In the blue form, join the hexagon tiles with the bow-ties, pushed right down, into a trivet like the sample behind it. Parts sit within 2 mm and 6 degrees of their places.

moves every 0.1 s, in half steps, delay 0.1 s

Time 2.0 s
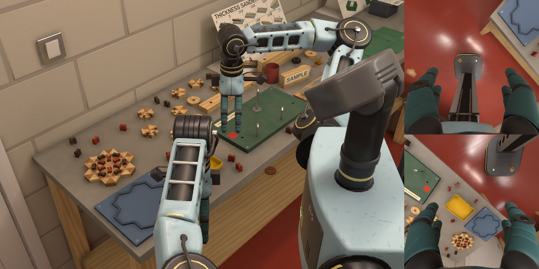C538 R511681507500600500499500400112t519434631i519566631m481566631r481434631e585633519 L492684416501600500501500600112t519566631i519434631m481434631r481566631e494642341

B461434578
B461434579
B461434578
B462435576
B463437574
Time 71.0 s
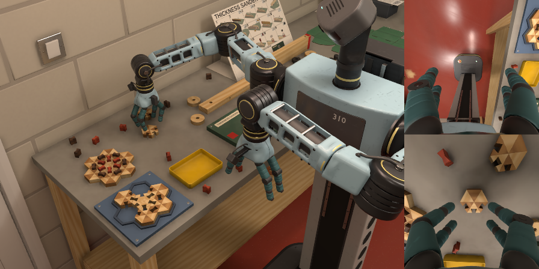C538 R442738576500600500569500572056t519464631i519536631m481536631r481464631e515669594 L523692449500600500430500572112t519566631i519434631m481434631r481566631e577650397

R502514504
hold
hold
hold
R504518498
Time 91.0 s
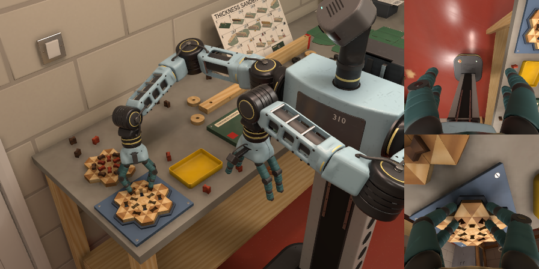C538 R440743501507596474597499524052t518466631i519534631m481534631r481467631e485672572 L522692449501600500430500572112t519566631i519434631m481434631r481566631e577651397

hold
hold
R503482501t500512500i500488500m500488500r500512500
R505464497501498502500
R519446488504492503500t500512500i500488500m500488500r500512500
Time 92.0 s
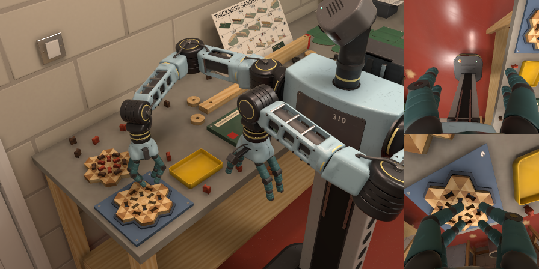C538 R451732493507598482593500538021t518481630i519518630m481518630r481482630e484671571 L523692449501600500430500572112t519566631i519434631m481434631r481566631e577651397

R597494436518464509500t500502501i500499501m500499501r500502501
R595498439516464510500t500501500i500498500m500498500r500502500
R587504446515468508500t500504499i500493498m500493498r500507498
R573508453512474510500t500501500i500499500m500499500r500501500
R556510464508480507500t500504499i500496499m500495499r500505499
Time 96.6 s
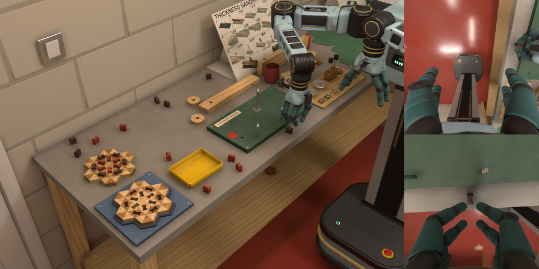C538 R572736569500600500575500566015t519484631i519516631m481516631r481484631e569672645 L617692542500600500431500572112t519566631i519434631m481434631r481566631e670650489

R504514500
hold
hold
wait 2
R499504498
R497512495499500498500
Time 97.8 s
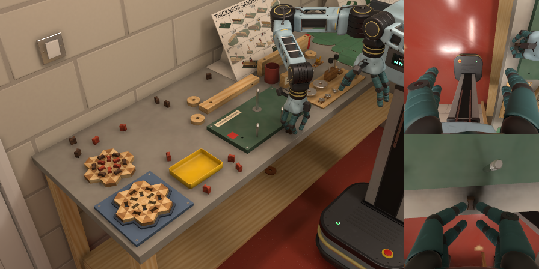C538 R572744568501600500575499566015t519484631i519516631m481516631r481484631e568675643 L617692541501600500431500572112t519566631i519434631m481434631r481566631e670651489

hold
hold
hold
Rt500505500i500495500m500495500r500506500
hold
Rt500505500i500495500m500495500
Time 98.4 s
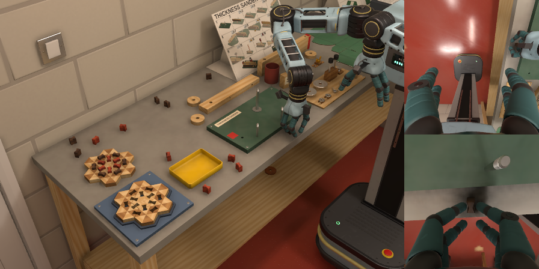C538 R572746568501600500575500566014t519485631i519515631m481515631r481485631e568675643 L617692542501600500431500572112t519566631i519434631m481434631r481566631e670651489

Rt500503499i500494498m500494498r500505498
Rt500503499r500505498
Rt500504499i500494498m500495498r500505498
R503490501
R503472501
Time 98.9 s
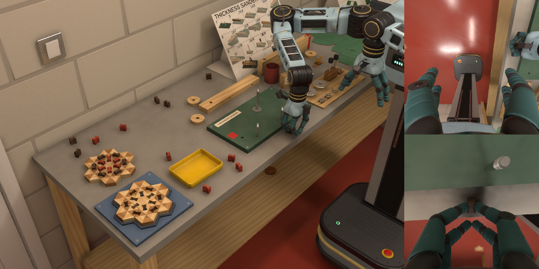C538 R572746568501600500575500566005t519489631i519511631m481508630r481493630e568675643 L617692542501600500431500572112t519566631i519434631m481434631r481566631e670651489

R499446503
R493420504500496500500m500499500r500501500
R478410514500486500500t500502499i500495498
R454410524501472502500i500496499m500500501r500500501
R433426535501462502500i500497499
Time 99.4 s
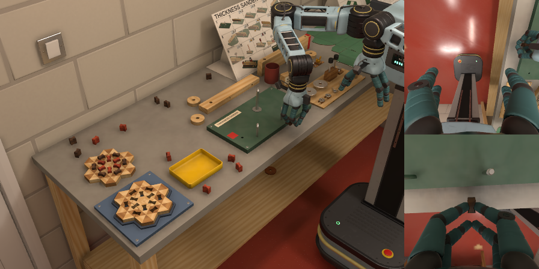C538 R570735569500600499574500568005t519489631i519511631m481507630r481493630e569672645 L617692541501600500431500572112t519566631i519434631m481434631r481566631e670651489

R420450542501456502500t500502499m500501500r500499500
R418470545500454500500
R418482545501454502500t500501500i500498499m500501500
R425486542501458502500t500502499i500497499
R433490535501464502500t500503499i500495498m500498499r500502499
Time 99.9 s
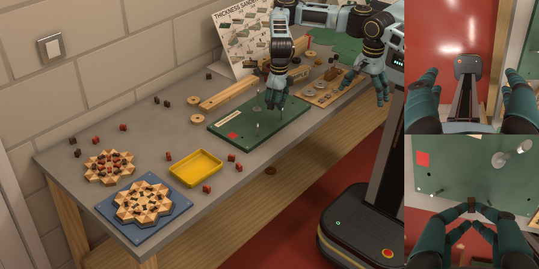C538 R552724578500600499546501589006t519489631i519511631m481508630r481492630e572670653 L617692542501600500431500572112t519566631i519434631m481434631r481566631e671651489

R447492528501470502500
R461494520501478502500t500504499i500494498m500497499r500503499
R476496515501484502500
hold
Rt500503499i500495498r500501500
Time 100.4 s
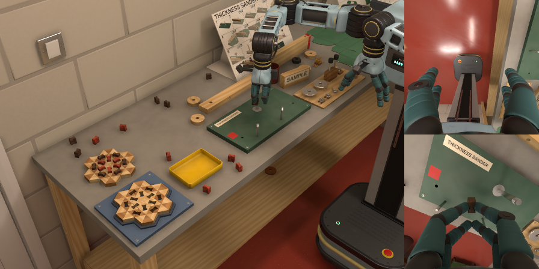C538 R542722583500600500529500596005t519490631i519511631m481507630r481493630e573670654 L617692542501600500431500572112t519566631i519434631m481434631r481566631e671651489

Rt500502499i500496499m500499500
Rm500501500r500499500
Ri500497499
Rt500501499m500501500r500499500 B501500500
B505500500
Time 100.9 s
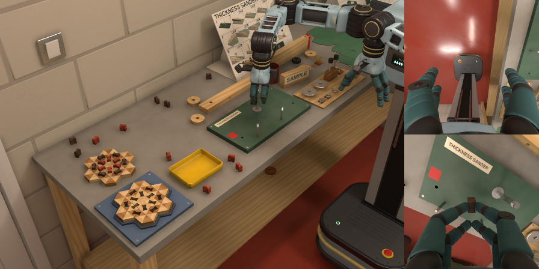C538 R542722584500600500528500596005t519489631i519511632m481508630r481492630e573670654 L617692541501600500431500572112t519566631i519434631m481434631r481566631e671651489

Rt500503499i500495498m500498500r500502500 B512500500
Rt500504499m500498499r500502499 B518500500
Ri500495498m500497499 B524500500
Rm500498499r500502499 B530500500
Ri500494498 B536500500
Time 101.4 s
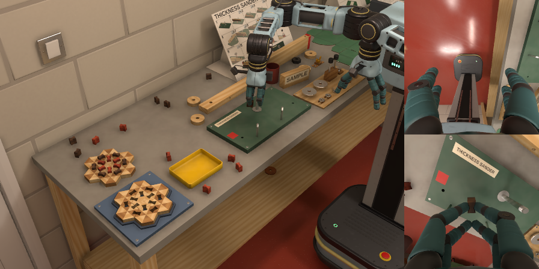C538 R537723579500600500528500596005t519489631i519511631m481507630r481493630e568670649 L612692537501600500431500572112t519566631i519434631m481434631r481566631e666651484

B540500500
B545500500
B549500500
Rt500503499i500495498m500499500r500501500 B553500500
B556501500
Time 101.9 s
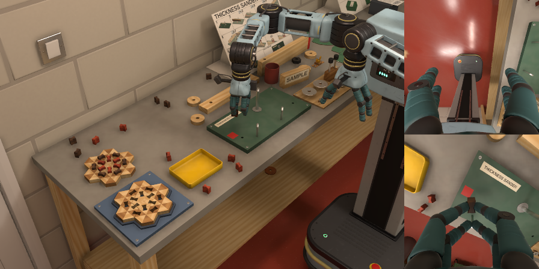C538 R521722564500600500528500596005t519489631i519511631m481507630r481493630e552670634 L596692522500600500431500572112t519566631i519434631m481434631r481566631e650651469

B559501500
B560500500
Rt500502499i500496499m500500499 B561500501
Ri500497499m500501500r500499500 B562500501
B562500500
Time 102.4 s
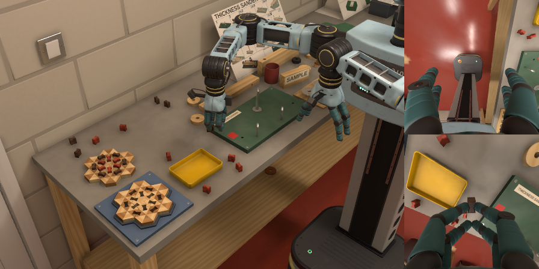C538 R497723540500600500528500596005t519489631i519511631m481508630r481493630e526670608 L572692498501600500431500572112t519566631i519434631m481434631r481566631e624651444

Rt500503499i500495498m500499500r500501500 B561500500
Rm500498499r500502499 B560500500
Rt500504499i500494498 B558500500
Rm500498499r500502499 B555500500
B552500500
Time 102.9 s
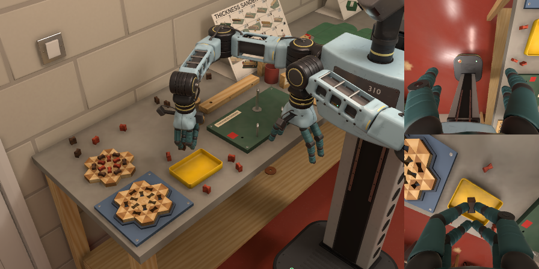C538 R474723518500600500528500596005t519489631i519511631m481507630r481493630e503670587 L549692476501600500431500572112t519566631i519434631m481434631r481566631e602651422

Rt500503499 B548500500
Ri500495498m500499500r500501500 B544500500
Rt500502499i500496498r500500501 B539500500
Rm500500501 B534500500
Ri500497499m500501500r500499500 B528500500
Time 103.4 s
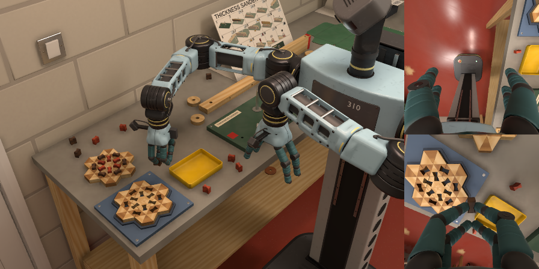C538 R459723504500600500528500596005t519489631i519511631m481507630r481493630e490670574 L534692461501600500431500572112t519566631i519434631m481434631r481566631e588650409

Rt500502499m500501500 B522500500
B516500500
Ri500496499m500499500r500501500 B510500500
Rt500503499i500494498m500498499r500502499
Rm500497499r500503499
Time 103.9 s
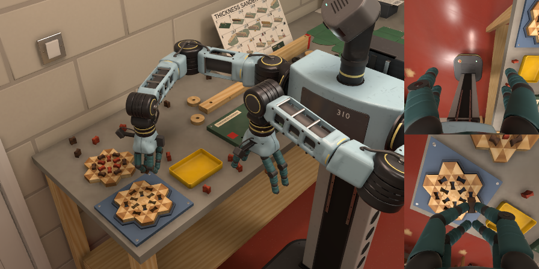C538 R451723496500600500528500596005t519489631i519511631m481508630r481492630e482669567 L526692454501600500431500572112t519566631i519434631m481434631r481566631e580650402

hold
Rt500504499
hold
hold
Rt500503499i500495498m500499500r500501500
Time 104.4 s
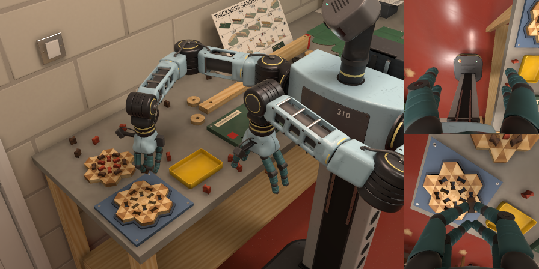C538 R451722496500600500528500596005t519489631i519511631m481507630r481493630e482670566 L526692454501600500431500572112t519566631i519434631m481434631r481566631e580651402

Rt500502499i500496498m500500501r500500499
Rm500501500r500499500
Ri500497499m500501500
hold
Rt500503499i500495498m500498499r500502500
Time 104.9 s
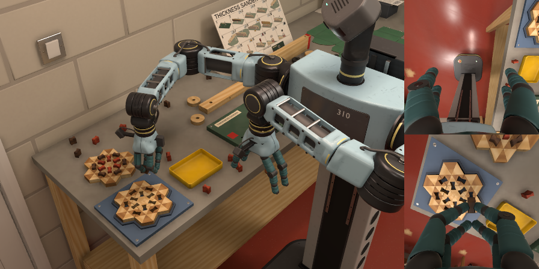C538 R451722496500600500528500596005t519489631i519511631m481508630r481492630e482670566 L526692454501600500431500572112t519566631i519434631m481434631r481566631e580651402

Ri500494498
R504504500r500502499
R504516500m500498499
R506532499
R508548498
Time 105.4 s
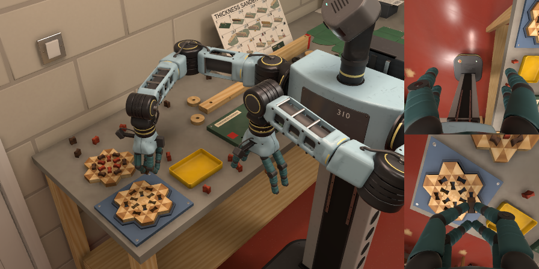C538 R451723496500600500528500596005t519489631i519511631m481508630r481493630e482670566 L526692454501600500431500572112t519566631i519434631m481434631r481566631e580651402

R508552498
R509548500
R507536501
R505524502
R503514501
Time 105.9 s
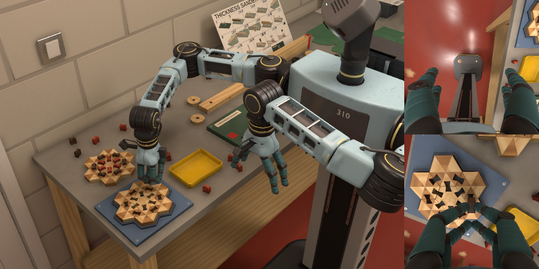C538 R453734496500600500528500596005t519489631i519511631m481507630r481493629e482672566 L526692454501600500431500572112t519566631i519434631m481434631r481566631e580651402

Rt500504499
hold
hold
Rt500503499i500495498m500499500r500501500
R504498498502498499500t500502499i500496498r500500501
R504500495505498497500m500500501
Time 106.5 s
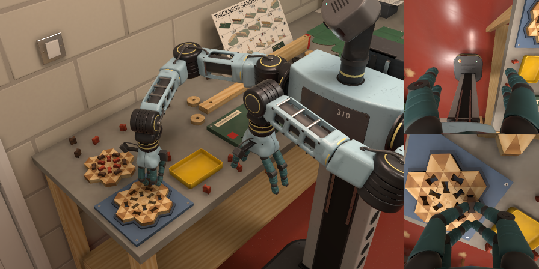C538 R452736496500600500528500596005t519490631i519511631m481507630r481493630e482672566 L526692454501600500431500572112t519566631i519434631m481434631r481566631e580651402

R503504494i500497499m500501500r500499500
R503508496t500501499m500501500r500499500
R502512499i500498499
R503512501t500503499i500496498m500499499r500501499
R503512501i500494498m500498499r500502499
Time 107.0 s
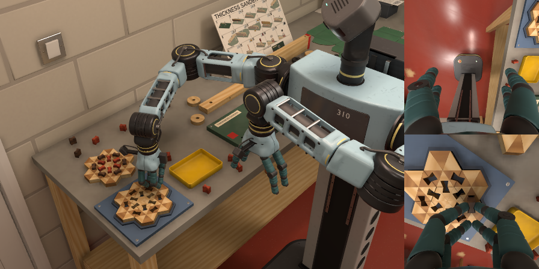C538 R452738495501600502527498596006t519489631i519511631m481508630r481492630e481673564 L526692454501600500431500572112t519566631i519434631m481434631r481566631e580651402

R503508501t500504499m500497499r500503499
R503508501
R502508499
R502508499
R503510501
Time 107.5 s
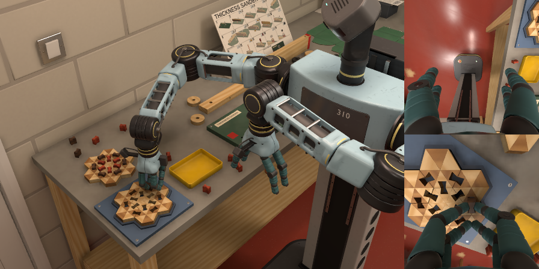C538 R452740495501600502527498596005t519490631i519511631m481507630r481493630e481673564 L526692454501600500431500572112t519566631i519434631m481434631r481566631e580651402

R504510500
R504508500
hold
Rt500503499i500495498m500499500r500501500
R503500501
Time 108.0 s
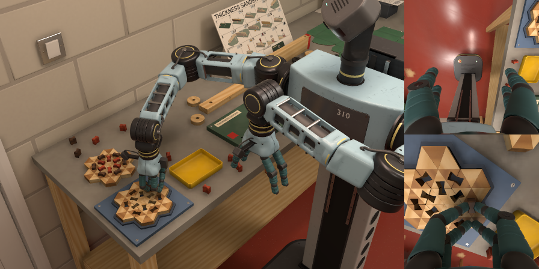C538 R453742495501600502527498596005t519489631i519511631m481507630r481493630e481674564 L526692454501600500431500572112t519566631i519434631m481434631r481566631e580651402

hold
Rm500499500
Rt500502500i500497499r500500499
R502498499t500501500i500499500m500500499r500500499
Rt500499500i500501500m500501500r500499500
Rt500497500i500503500m500503500r500497501
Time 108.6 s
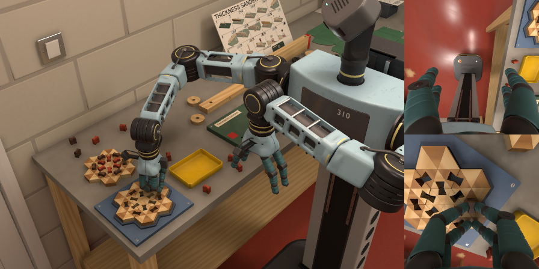C538 R453742495501600502527498596006t519489631i519511632m481507630r481492630e481674564 L526692454501600500431500572112t519566631i519434631m481434631r481566631e580651402

Rt500495500i500505500m500505501r500495501
Rm500505500
Rt500496500r500497500
Rt500497500
hold
Rt500499500
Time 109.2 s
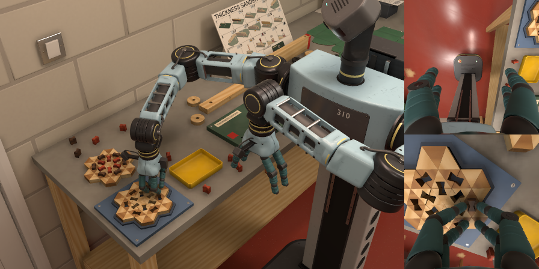C538 R453742495501600502527498596017t519483631i519517632m481513630r481488630e481674564 L526692454501600500431500572112t519566631i519434631m481434631r481566631e580651402

hold
hold
hold
hold
Rt500501500
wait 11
R504480500
R506464499500502500500
R515456494501512502500m500501500r500498500
R528462488500522500500m500502501r500497500
R540470481500532500500i500499499
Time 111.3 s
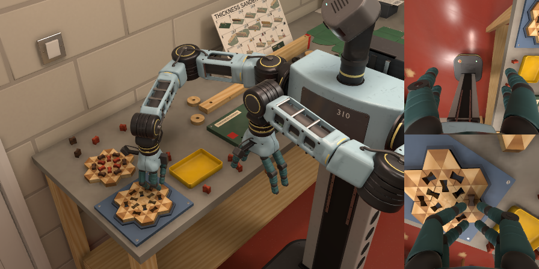C538 R454737495501600502530498595016t519484631i519517632m481514630r481487630e481673564 L526692454501600500431500572112t519566631i519434631m481434631r481566631e580651402

R546476476500538500500m500502501
R551480476500542500500
R552482475500544500500
R552486475500544500500
R552490475500544500500
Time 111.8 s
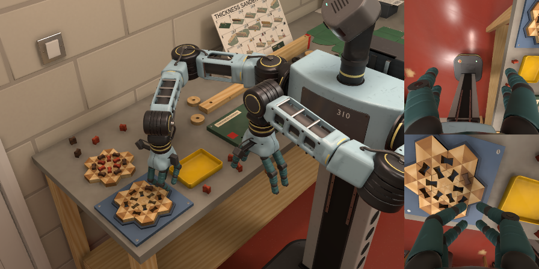C538 R464732489501600501560498580015t519484631i519516631m481515631r481485630e481672563 L526692454501600500431500572112t519566631i519434631m481434631r481566631e580651402

R552496475498542501500
R552500475498542501500
R551502476498542501500e492494480
R549504477500542500500e492496480
R543504478500538500500
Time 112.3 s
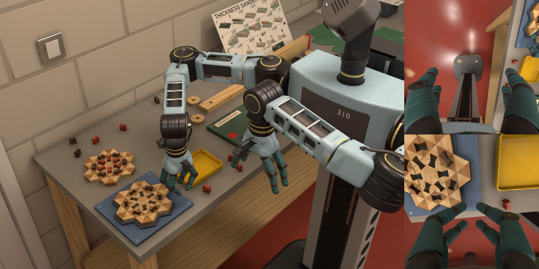C538 R474732484500600501580500560015t519484631i519516631m481515631r481485630e480672561 L526692454501600500431500572112t519566631i519434631m481434631r481566631e580651402

R538504482500532500500
R531502486500524500500
R524502490500518500500
hold
hold
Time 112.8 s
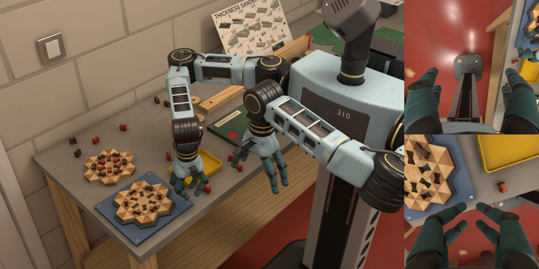C538 R481733481500600501591500542015t519484631i519516631m481515631r481485630e478672557 L526692454501600500431500572112t519566631i519434631m481434631r481566631e580651402

hold
hold
B497500500
B487500500
B473500500
R509494504498500501500 B460500500
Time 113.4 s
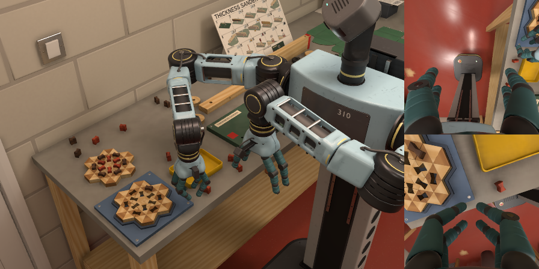C538 R482733482501600501591499541015t519484631i519516631m481515631r481485630e480673558 L528692455501600501431500572112t519566631i519434631m481434631r481566631e582651403

B449500500
R506496503 B441500500
B437500500
B436500500
B439501500
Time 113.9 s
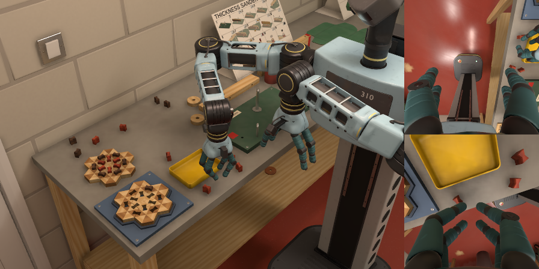C538 R506733505500600500591500541015t519484631i519516631m481515631r481485630e504673581 L552691479500600500431500572112t519566631i519434631m481434631r481566631e605650426

R502500499 B446501500
B456500500
B469500500
B483500500
hold
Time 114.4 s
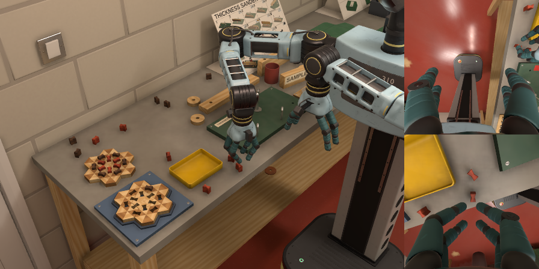C538 R521732519500600500591500541015t519484631i519516631m481515631r481485630e517673594 L567691493500600500431500572112t519566631i519434631m481434631r481566631e619651439

hold
hold
hold
hold
hold
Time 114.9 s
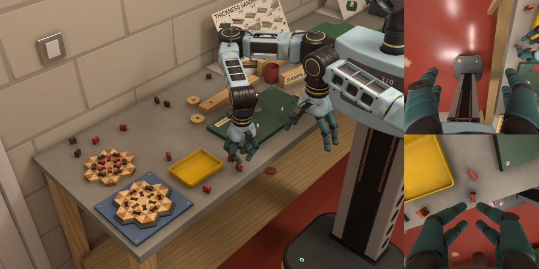C538 R521733519500600500591500541015t519484631i519516631m481515631r481485630e518673595 L566692492501600500431500572112t519566631i519434631m481434631r481566631e620651440

hold
hold
hold
hold
hold
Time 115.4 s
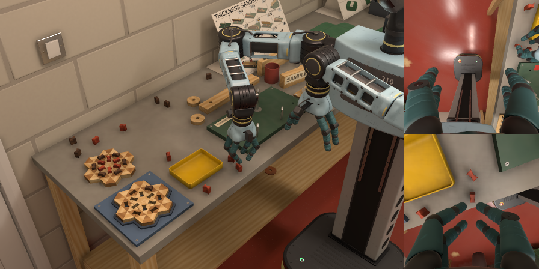C538 R521733519500600500591500541015t519484631i519516631m481515631r481485630e518673595 L566692492501600500431500572112t519566631i519434631m481434631r481566631e620651440

R507516501
R510532502
R508536503
R505528502
hold
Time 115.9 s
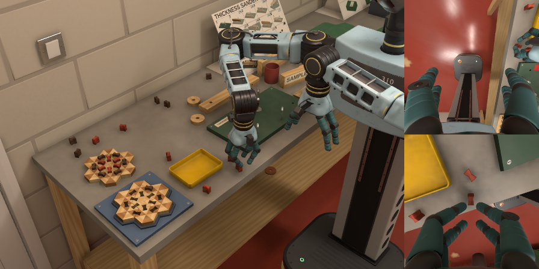C538 R522738519500600500591500541015t519484631i519516631m481515631r481485630e518674595 L566692492501600500431500572112t519566631i519434631m481434631r481566631e620651440

R504506500
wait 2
R503498501
R503502501
R502518499498500501500
R503536496
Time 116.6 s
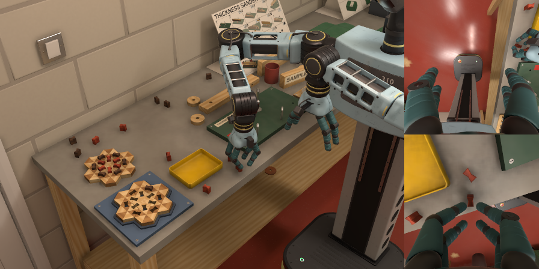C538 R522739519500600500591500541015t519484631i519516631m481515631r481485630e518674595 L566692492501600500431500572112t519566631i519434631m481434631r481566631e620651440

R503540496
R502530499
R503516501
R503506501
hold
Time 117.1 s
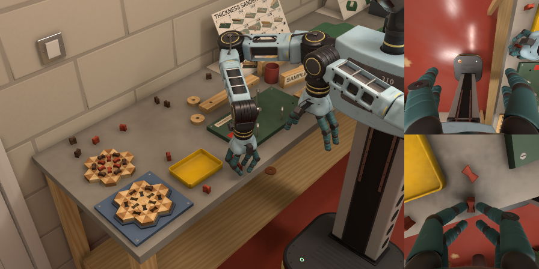C538 R522746519500600500591500541015t519484631i519516631m481515631r481485630e518677594 L566692492501600500431500572112t519566631i519434631m481434631r481566631e620651440

hold
Rt500505500i500496500m500495500r500504500
hold
Rt500505500i500496500m500495500
Rt500501500i500499500m500498500r500501500
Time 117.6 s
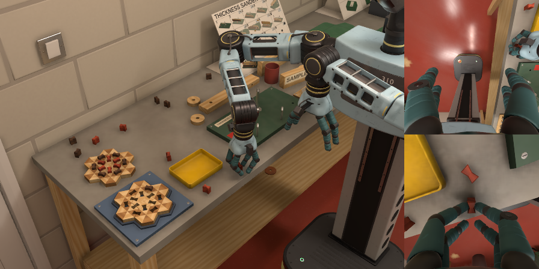C538 R522746519500600500591500541008t519489631i519512631m481511631r481488630e518677594 L566692492501600500431500572112t519566631i519434631m481434631r481566631e620651440

Rt500503499i500495498m500495498r500504499
hold
R503494501t500504499r500504499
R503480501i500496499
R502460499
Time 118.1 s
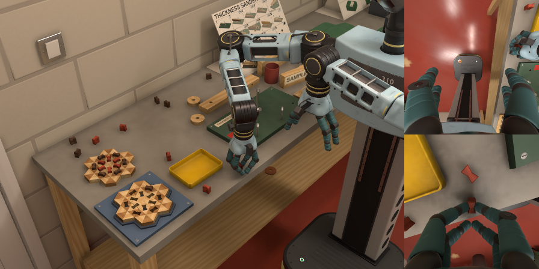C538 R522746519500600499591500541005t519490631i519511630m481507629r481491630e518677594 L566692492501600500431500572112t519566631i519434631m481434631r481566631e620651440

R493434499500496500500m500499500
R481420499500490500500
R456428498500476500500
R436446497503464501500
R419466497503456501500
